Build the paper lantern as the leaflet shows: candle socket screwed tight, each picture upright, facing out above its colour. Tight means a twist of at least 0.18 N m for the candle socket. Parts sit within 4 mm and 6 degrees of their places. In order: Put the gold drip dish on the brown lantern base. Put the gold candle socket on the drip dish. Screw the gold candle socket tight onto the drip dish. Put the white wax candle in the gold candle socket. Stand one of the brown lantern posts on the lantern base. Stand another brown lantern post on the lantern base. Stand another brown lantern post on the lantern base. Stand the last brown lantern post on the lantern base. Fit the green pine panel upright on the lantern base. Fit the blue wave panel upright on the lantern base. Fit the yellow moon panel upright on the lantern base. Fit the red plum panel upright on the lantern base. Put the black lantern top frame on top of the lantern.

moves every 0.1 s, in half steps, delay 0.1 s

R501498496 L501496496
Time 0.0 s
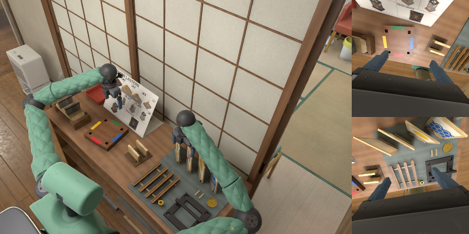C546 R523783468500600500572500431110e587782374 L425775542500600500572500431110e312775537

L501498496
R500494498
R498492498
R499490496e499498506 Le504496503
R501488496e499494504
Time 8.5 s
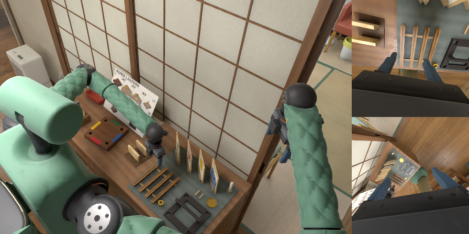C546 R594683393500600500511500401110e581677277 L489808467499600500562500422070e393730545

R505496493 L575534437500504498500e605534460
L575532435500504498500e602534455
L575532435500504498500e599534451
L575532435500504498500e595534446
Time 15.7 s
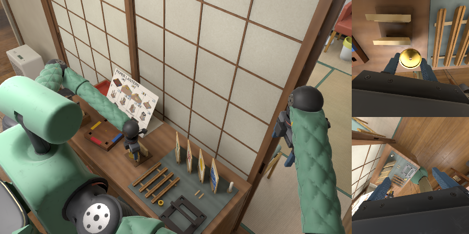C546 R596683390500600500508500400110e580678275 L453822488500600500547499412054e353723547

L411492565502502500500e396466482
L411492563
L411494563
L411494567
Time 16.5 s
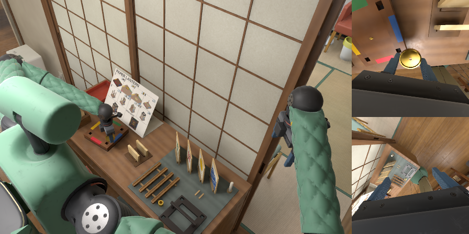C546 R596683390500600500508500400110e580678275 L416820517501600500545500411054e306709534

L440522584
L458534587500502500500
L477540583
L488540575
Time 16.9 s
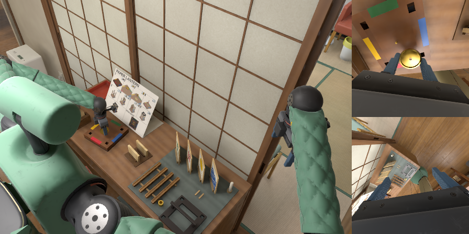C546 R596683390500600500508500400110e580678275 L405827536501600499544499410054e296707529

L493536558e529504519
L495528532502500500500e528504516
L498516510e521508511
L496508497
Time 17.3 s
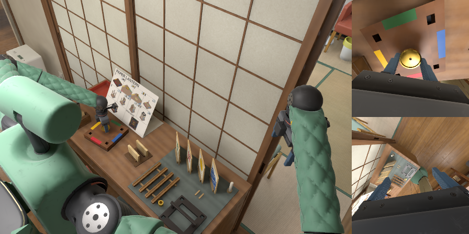C546 R596683391500600500508500400110e580678275 L404835547500600500544500410054e300708531

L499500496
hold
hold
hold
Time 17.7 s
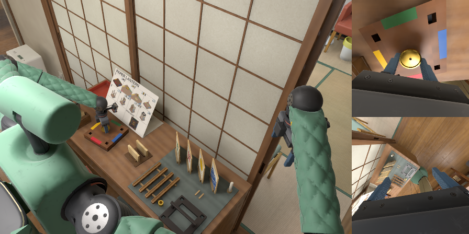C546 R596683390500600500508500400110e580678275 L404835547500600500544500410054e300708531

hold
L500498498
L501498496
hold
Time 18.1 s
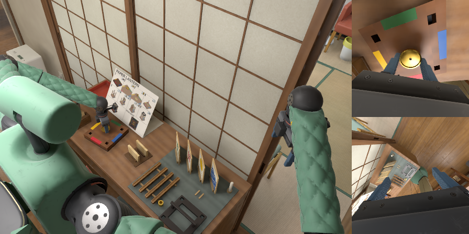C546 R596683391500600500508500400110e580678275 L404836547500600500544500410054e300709531

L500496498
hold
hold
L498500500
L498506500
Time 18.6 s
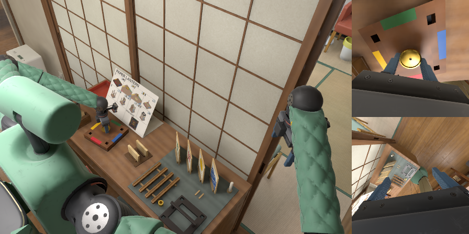C546 R596683390500600500508500400110e580678275 L404836547500600500544500410054e301709531

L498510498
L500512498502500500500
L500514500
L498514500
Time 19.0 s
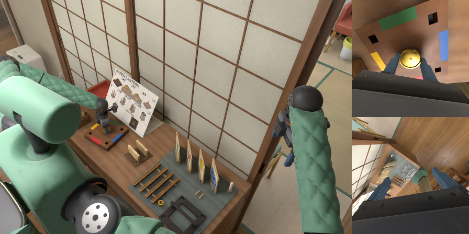C546 R596683390500600500508500400110e580678275 L404839547500600501544501410054e302710532

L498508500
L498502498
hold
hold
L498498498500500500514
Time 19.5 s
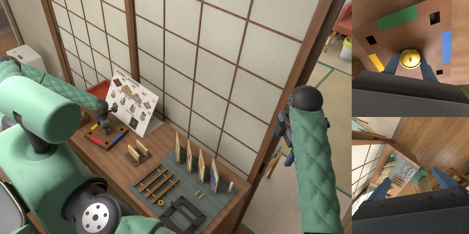C546 R596683390500600500508500400110e580678275 L404841547500600501544501410054e303710532

L498498498500500500511
hold
hold
hold
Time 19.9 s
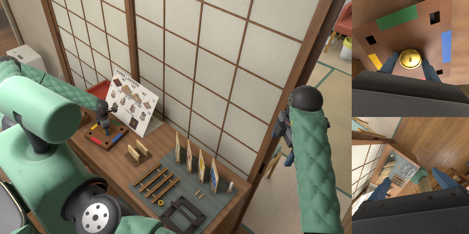C546 R596683390500600500508500400110e580678275 L404841547500600501544501410065e303710532

L498488500
L500474500500500500477
L508454489500504500500
L518434472500510500500
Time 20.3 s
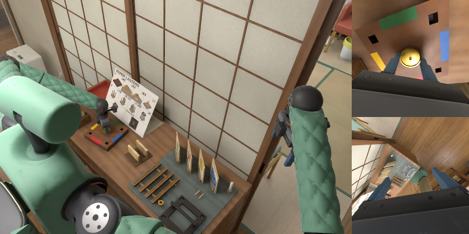C546 R596683391500600500508500400110e580678275 L404837547500600501544501410054e302710532

L536428449500514500500
L546434436500518500500
L556452424500520500500e537502522
L561470418498520500500e556506531
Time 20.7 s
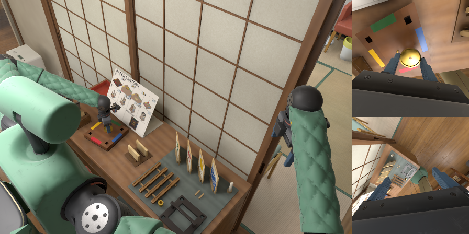C546 R596683390500600500508500400110e580678275 L412824536500600501533501406054e301708531

L564484413498520500500e569514535
L562492412500518500500e577518536
L565496409500518500500
L564498411500518500500
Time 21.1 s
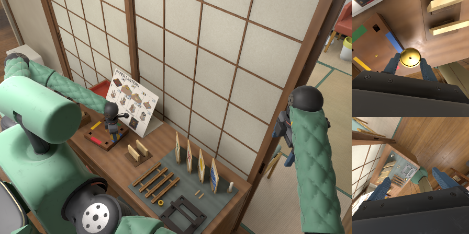C546 R596683391499600500508500400110e580677275 L426821517500600501520501402054e313710538

L562500411498518500500
L562502411498520500500e605528530
L562502412500518498500e609526527
L562500412500518498500
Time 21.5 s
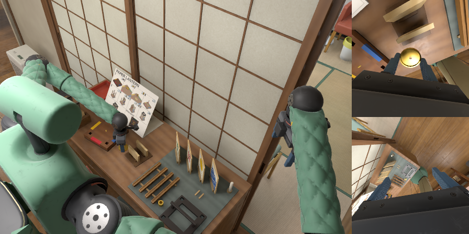C546 R596683390500600500508500400110e580678275 L441822498500600500505500400054e333716545

L562500412498518500500
L564502413498518500500
L562502412500518500500e625532505
L560502412500518500500e628528500
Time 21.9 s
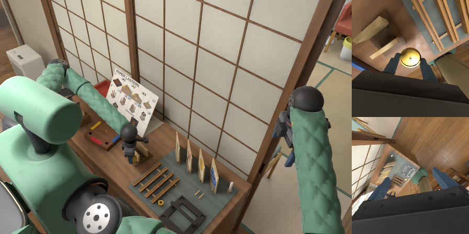C546 R596683390499600500508500400110e580678275 L455822478500600500492500400054e356723548

L562500412500520500500e627530493
L562502412500518498500e624532485
L560500414500518498500e621530478
L560500414498518500500e617528474
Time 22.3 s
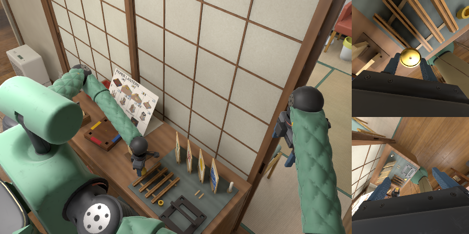C546 R596683390499600500508500400110e580678275 L470823459500600501478501402054e384730546

L562504412498518500500e621530466
L562506414500520500500e618528460
L560512414500520500500e615530453
L560518416498518498500e605528449
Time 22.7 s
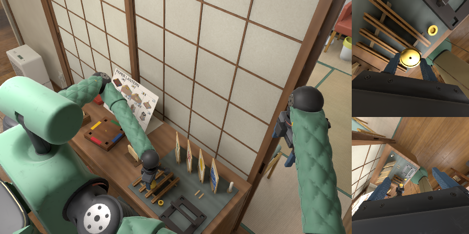C546 R596683390499600500508500400110e580677275 L484825440499600500463500407054e410736539

L551524429498516498500
L541530442500514498500
L524530461500510498500
L509522481
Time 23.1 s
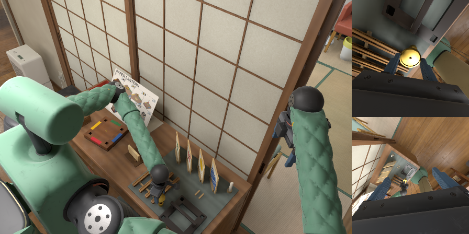C546 R596683390499600500508500400110e580677275 L495831425500600500453500412054e429743529

L501512494
hold
hold
L498498500
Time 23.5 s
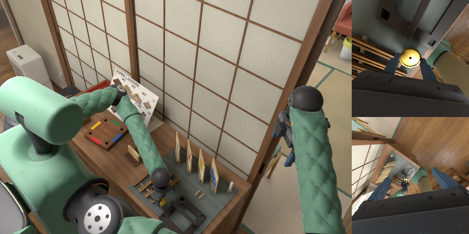C546 R596683390500600500508500400110e580677276 L496834424500600500452500412054e431745527

hold
L496492501
L493482505
L481476521
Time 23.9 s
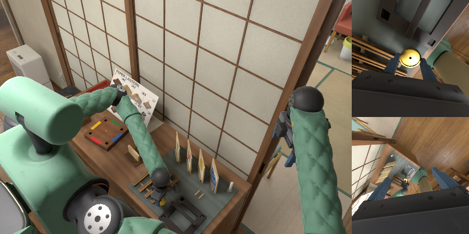C546 R596683390499600500508500400110e580677275 L496833424500600500452500412054e431745527

L465474543
L449470565e441460543
L440466576
L437464581
